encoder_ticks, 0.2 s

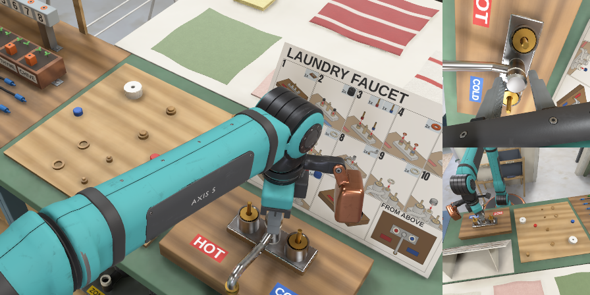R joints 18 -9 109 0 81 54, 535 -153 123, -1 0 -100, 95 32 -1, 36. Camera 4 -327 873, 61 32 -72, 47 -88 0
2251,1942,3285,2047,2966,2660,36

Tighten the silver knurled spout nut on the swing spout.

2252,1941,3287,2050,2963,2254,36
